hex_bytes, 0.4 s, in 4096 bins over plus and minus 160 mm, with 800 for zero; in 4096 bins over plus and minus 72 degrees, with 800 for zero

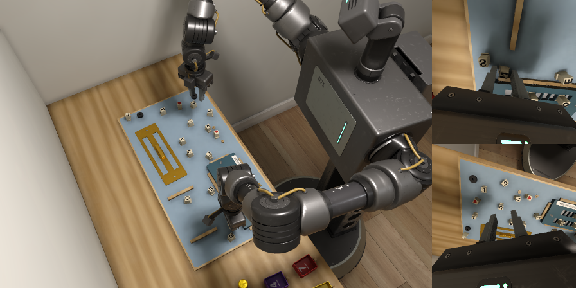R -79 1069 896, 0 100 0, 82 0 -57, 31. L 34 1205 483, 0 100 0, -37 0 93, 31. Base. Camera 2061, -1 84 54, 100 1 0

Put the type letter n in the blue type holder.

800800800800800800B887FD7FD80B800800800FFF800800800
